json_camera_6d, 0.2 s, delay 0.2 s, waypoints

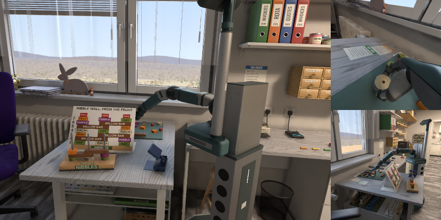R -314 149 1755, -42 90 8, -31 -23 92, 39, tips 15 19 124, 24 73 125, 6 74 125. Base. Camera 1341, 4 -97 -23
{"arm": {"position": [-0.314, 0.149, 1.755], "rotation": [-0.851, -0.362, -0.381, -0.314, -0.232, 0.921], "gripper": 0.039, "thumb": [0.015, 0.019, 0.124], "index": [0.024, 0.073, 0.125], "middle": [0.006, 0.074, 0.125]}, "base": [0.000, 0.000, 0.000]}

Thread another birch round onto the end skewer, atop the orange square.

{"arm": {"position": [-0.314, 0.110, 1.743], "rotation": [-0.851, -0.362, -0.381, -0.313, -0.233, 0.921], "gripper": 0.024, "thumb": [0.016, 0.031, 0.122], "index": [0.023, 0.066, 0.124], "middle": [0.006, 0.068, 0.124]}, "base": [0.000, 0.000, 0.000]}
